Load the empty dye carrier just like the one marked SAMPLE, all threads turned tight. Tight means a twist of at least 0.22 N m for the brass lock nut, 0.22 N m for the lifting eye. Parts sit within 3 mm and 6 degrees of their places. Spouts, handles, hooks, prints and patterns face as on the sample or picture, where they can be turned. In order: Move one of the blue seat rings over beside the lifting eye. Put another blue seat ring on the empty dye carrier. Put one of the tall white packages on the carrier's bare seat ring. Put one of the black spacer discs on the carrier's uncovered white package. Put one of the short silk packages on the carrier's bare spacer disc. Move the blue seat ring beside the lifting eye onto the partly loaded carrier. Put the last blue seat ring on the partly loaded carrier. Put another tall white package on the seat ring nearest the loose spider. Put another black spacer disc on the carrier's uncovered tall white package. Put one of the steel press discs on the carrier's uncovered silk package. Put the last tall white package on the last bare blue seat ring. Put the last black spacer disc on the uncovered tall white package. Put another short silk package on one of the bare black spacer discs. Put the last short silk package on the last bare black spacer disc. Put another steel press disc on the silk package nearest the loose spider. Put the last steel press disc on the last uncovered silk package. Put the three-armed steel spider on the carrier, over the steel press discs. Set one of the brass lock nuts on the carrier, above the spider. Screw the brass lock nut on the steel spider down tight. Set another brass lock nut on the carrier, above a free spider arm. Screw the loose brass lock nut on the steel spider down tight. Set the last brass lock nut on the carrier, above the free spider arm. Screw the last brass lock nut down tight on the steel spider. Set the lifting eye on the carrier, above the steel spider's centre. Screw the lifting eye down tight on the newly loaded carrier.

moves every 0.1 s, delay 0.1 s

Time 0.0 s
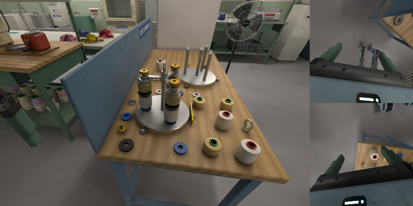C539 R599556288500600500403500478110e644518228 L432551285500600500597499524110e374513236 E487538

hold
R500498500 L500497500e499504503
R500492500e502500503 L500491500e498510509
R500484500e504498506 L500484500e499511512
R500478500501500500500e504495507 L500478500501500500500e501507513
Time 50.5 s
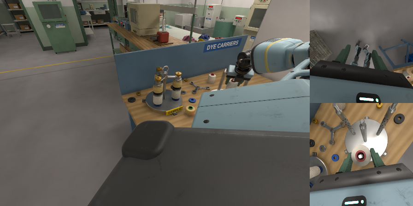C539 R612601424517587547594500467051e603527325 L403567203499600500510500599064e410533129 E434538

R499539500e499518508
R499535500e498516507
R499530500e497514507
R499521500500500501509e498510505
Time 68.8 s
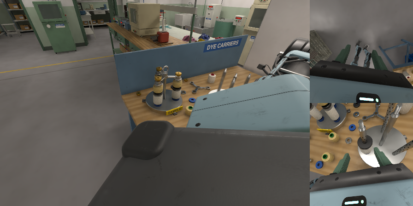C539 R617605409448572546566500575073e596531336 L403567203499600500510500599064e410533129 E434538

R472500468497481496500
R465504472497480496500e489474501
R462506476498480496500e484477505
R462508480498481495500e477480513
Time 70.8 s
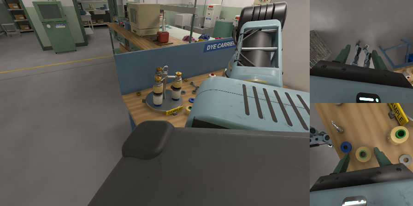C539 R569625380451587490481500598073e567515352 L403567203499600500510500599064e410533129 E434538

R498517502500500500496
R498524502
R499526502500500500497
R499522500
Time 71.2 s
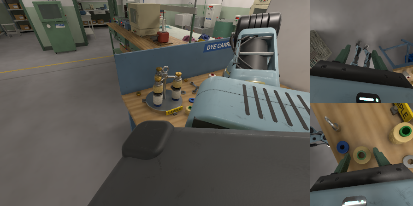C539 R569634380451586490481500598066e568522354 L403567203499600500510500599064e410533129 E434538

R500514500500500500497
R500506500
R500502500501500500497
hold
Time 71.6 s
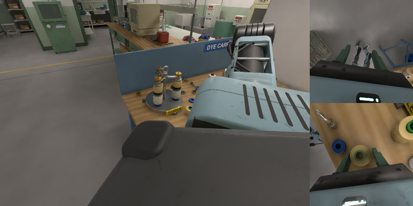C539 R568638380451586490481500598060e569525355 L403567203499600500510500599064e410533129 E434538

R501500500500500500497
hold
R500500500500500500497
hold
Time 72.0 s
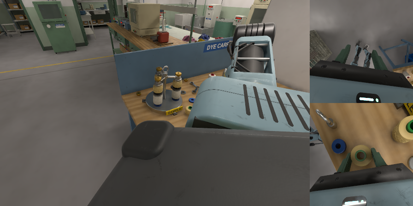C539 R569638380450586490481500598056e569525355 L403567203499600500510500599064e410533129 E434538

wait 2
R500500500500500500497
hold
R499500501
hold
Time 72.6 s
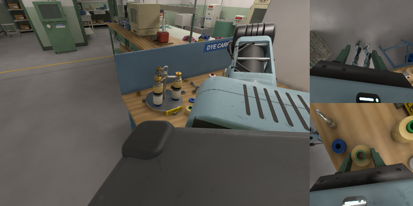C539 R569638380450586491481500598053e569525355 L403567203499600500510500599064e410533129 E434538

R500500500500500500497
hold
hold
R500491500
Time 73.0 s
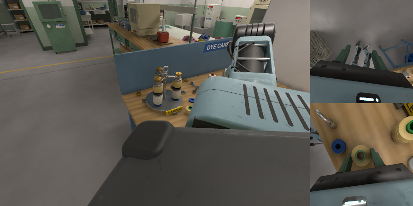C539 R568638381450586491481500598052e569525355 L403567203499600500510500599064e410533129 E434538

R500480500500501500500
R502466503500504499500
R504457505500509500500e496466487
R507453509500514500497e497465485
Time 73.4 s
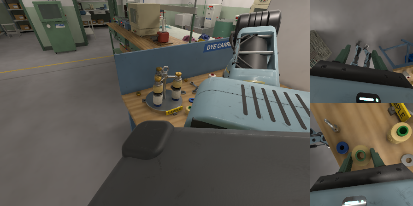C539 R569627381451587493485500599051e567519353 L403567203499600500510500599064e410533128 E434538

R511454512499517500496e495469486
R515456516499518500508
R518460519500518500508
R521462523500518500500
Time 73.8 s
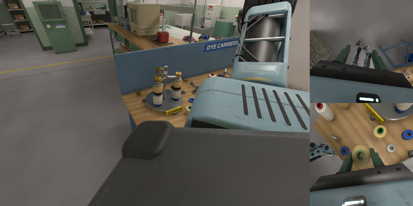C539 R575606388451587507513500599050e564503346 L403567203499600500510500599064e410533129 E434538

R523464525500518500500
R525466526500518500500
R526468527500519500500
R528469528500519500500e504501498
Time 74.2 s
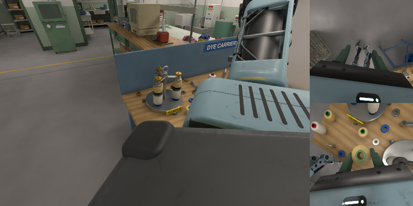C539 R584592397453587518536500593050e563501345 L403567203499600500510500599064e410533129 E434538

R529471529500518500500e507504500
R530474530500518500500
R532476531500519500500
R533480532501518500500
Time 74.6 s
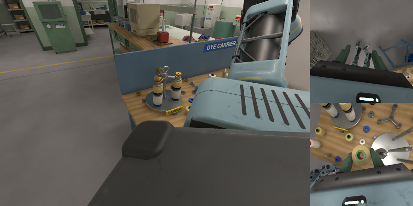C539 R597580410460587530560501580050e565503346 L403567203499600500510500599064e410533129 E434538

R533484532501516500500
R527496526500511500500
R519508519
R509516510
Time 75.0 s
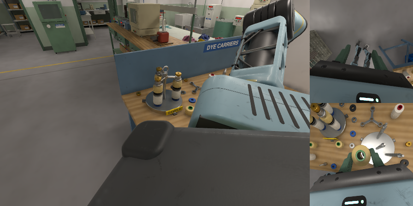C539 R610576423466587537575501566050e573517350 L403567203499600500510500599064e410533129 E434538

R502518504501501499500
R500511500
R500504499500500500500
hold
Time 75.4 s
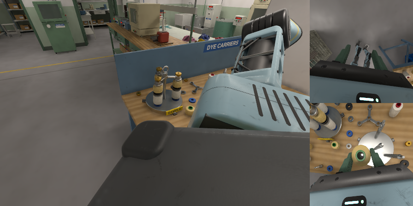C539 R610581423467587538575500566050e574520350 L403567203499600500510500599064e410533129 E434538

hold
hold
hold
R498507500500500500509
R497514501
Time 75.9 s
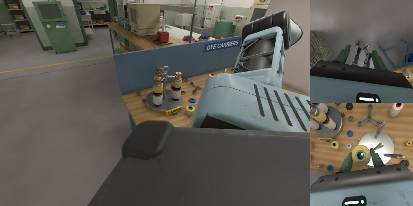C539 R611581423467586538575500566050e574520350 L403567203499600500510500599064e410533129 E434538

R498517501
R500515500500500500509
R500514500
R500514500500500500509
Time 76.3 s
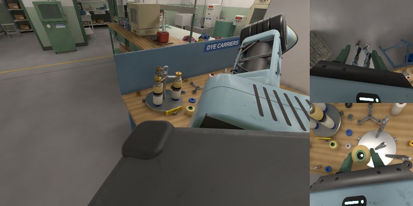C539 R610588424467586538575500566050e574522351 L403567203499600500510500599064e410533128 E434538

R500519500500500499509
R500529500
R500533500
R500533500500500500509e505518502
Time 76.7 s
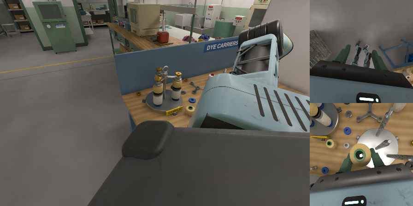C539 R610595424467587538575500566051e574526353 L403567203499600500510500599064e410533129 E434538

R499526500
R499516500500500500509
R500507500
hold
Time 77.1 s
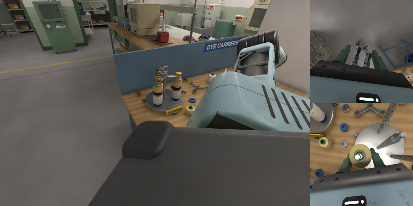C539 R610606424467587538575500566052e575532353 L403567203499600500510500599064e410533128 E434538

hold
hold
R500499500500500500518
hold
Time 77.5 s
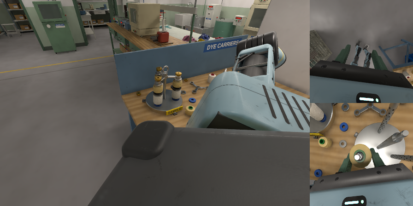C539 R610607424467587538575500566058e575532353 L403567203499600500510500599064e410533129 E434538

hold
hold
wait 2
R505497494
R511493486
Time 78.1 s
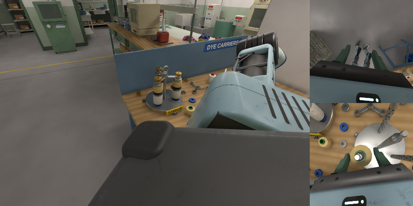C539 R610606423467587538575500566070e575532353 L403567203499600500510500599064e410533129 E434538

R517488475501496501500
R517486465502492502503
R509487459502488503500
R498491455502484503500e508477487
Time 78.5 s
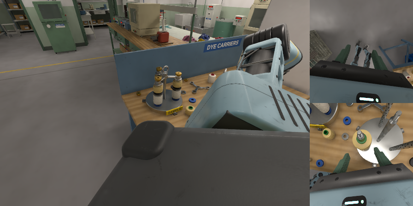C539 R617601411463585537570499572073e578527350 L403567203499600500510500599064e410533129 E434538

R484497456503482504500
R473502460503482504500
R466506464502482504500
R463508466501482504500
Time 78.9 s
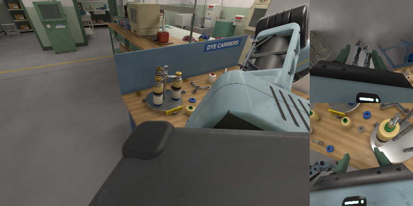C539 R609600394450582530550499587073e579517346 L403567203499600500510500599064e410533129 E434538

R461510469501482505500
R460511471501482505500e497489497
R459512472501482505500e497491497
R459513473500482505500e496494499
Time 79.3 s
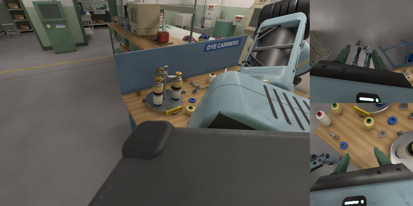C539 R593605380439577517526499597073e577511344 L403567203499600500510500599064e410533129 E434538

R460515474500482505500
R461516475500482505500
R461518475500482505500
R462520477500483504500
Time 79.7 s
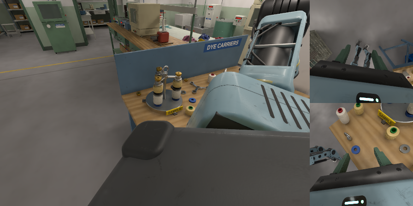C539 R575612369431573500499500600073e575510345 L403567203499600500510500599064e410533129 E434538

R466524480499486504500
R471528483499490503500
R482526489
R493520496500498500500
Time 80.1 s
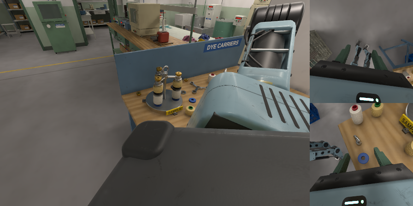C539 R562623361429569486481500598073e574515348 L403567203499600500510500599064e410533129 E434538

R499511499
hold
hold
hold
hold
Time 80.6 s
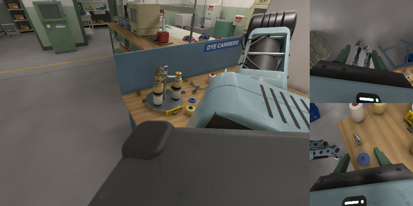C539 R561627361430569485480500598073e574519350 L403567203499600500510500599064e410533129 E434538

R501509500e504508501
R501519499
R500526499
R500527499
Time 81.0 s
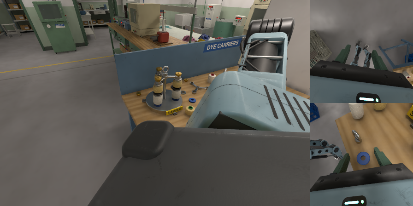C539 R561632360430569485480500598073e575522351 L403567203499600500510500599064e410533129 E434538

R500522500
R500514500
R500507500
hold
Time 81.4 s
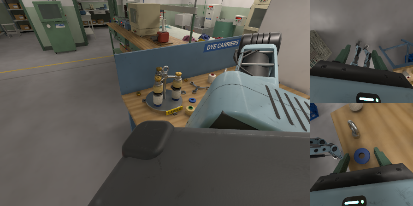C539 R561640360429569485480500598073e575531353 L403567203499600500510500599064e410533129 E434538

hold
R500500500500500500460
R500500500500500500460
R500500500500500500460
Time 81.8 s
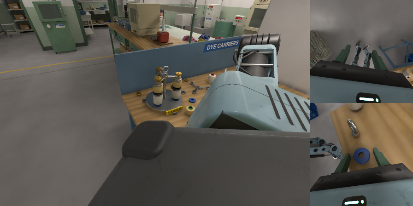C539 R561640360429569485480500598060e575531353 L403567203499600500510500599064e410533129 E434538

R500500500500500500460
R500499500500500500490
R500499500500500500490
R500500500500500500490
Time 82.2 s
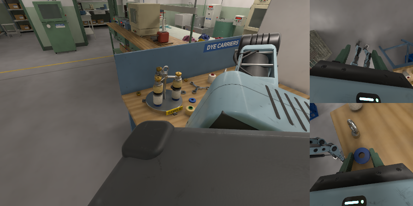C539 R561640360430569485480500598049e575531353 L403567203499600500510500599064e410533129 E434538

hold
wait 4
R500490500
R500479500
R501465500
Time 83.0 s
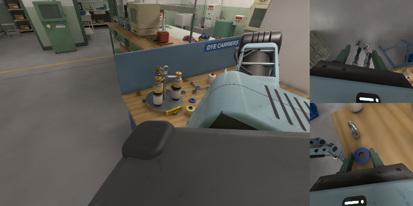C539 R561638360430569486480500598049e575530353 L403567203499600500510500599064e410533128 E434538

R500454500e501459484
R500447500
R500445500
R500445500
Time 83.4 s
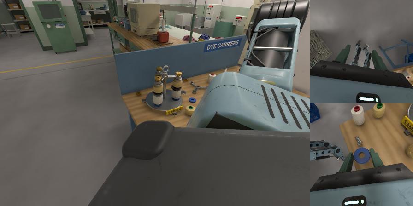C539 R561617360430570486480500598049e574513347 L403567203499600500510500599064e410533129 E434538

R500446500
R501446500e476465486
R501446500e464470494
R500445501e456476499
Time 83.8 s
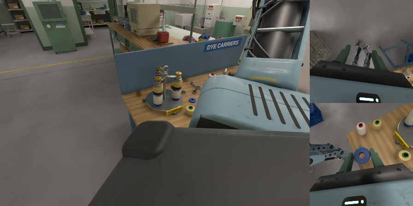C539 R562594360430570486480500598049e567496340 L403567203499600500510500599064e410533129 E434538

R500447501e454483501
R500452500500501501500e459490502
R500459500e471492499
R501474501
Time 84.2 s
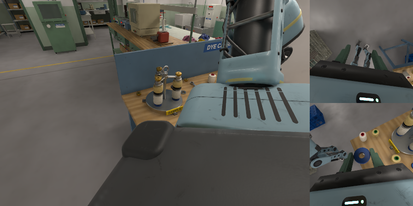C539 R561572360430570486480500598049e548487339 L403567203499600500510500599064e410533129 E434538

R501488501
hold
R501499500
hold
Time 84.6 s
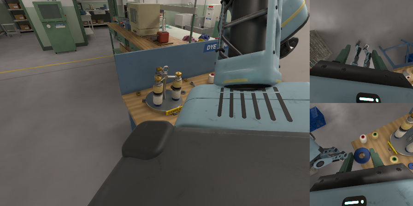C539 R561567360429569486480500598049e544486338 L403567203499600500510500599064e410533129 E434538

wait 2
B499498500
B497495500
B495492501
B493489502
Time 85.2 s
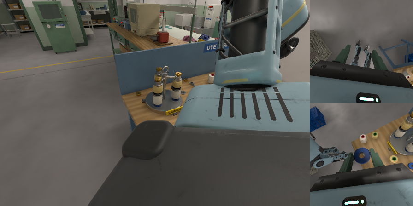C539 R561567360429569486480500598049e545486338 L403567203500600500510500599064e410533129 E434538

B491485502
B489482502
B487479503
B486476503
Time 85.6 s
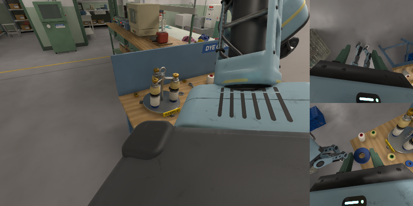C539 R561567360429569486480500598049e545486338 L403567203500600500510500599064e410533129 E434538

B484473503
B482471504
B481468504
B480466504
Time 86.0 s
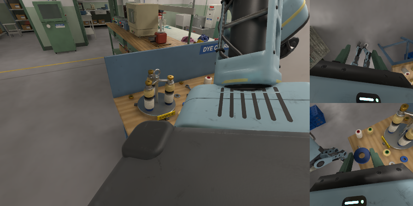C539 R561567360429569486480500598049e545486338 L403567203500600500510500599064e410533129 E434538

B479465504
B478464505
B477462505
R500500500 B477461505
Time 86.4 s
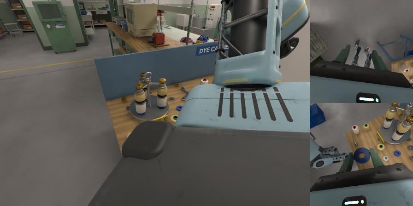C539 R561567360429569486480500598049e544486338 L403567203499600500510500599064e410533129 E434538

B477461505
B476461505
B476460505
B476460505
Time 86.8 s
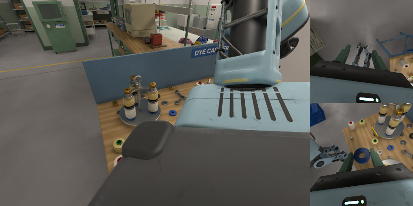C539 R561567360429569486480500598049e544486338 L403567203499600500510500599064e410533128 E434538

B477461505
B478462505
B478463505
B479465504
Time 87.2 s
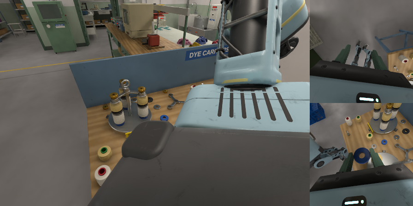C539 R561567360429569486480500598049e544486338 L403567203499600500510500599064e410533128 E434538

B480467504
B481469504
B482471504
B484473503
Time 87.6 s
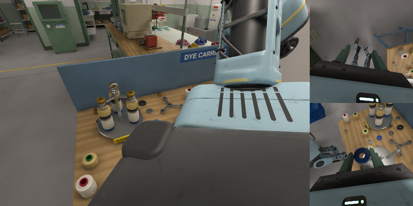C539 R561567360429569486480500598049e544486338 L403567203499600500510500599064e410533128 E434538

B485476503
B487478503
B489481503
B491485502
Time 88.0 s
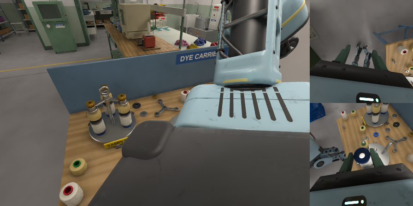C539 R561567360429569486480500598049e544486338 L403567203499600500510500599064e410533128 E434538

B493488501
B495492501
B497495501
hold
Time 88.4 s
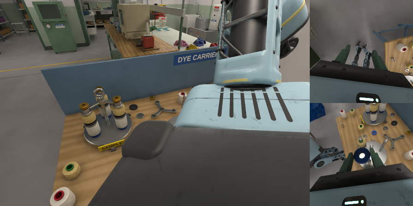C539 R561567360429569486480500598049e544486338 L403567203499600500510500599064e410533128 E434538

hold
R499498500
R500491501
R501485503500499500500
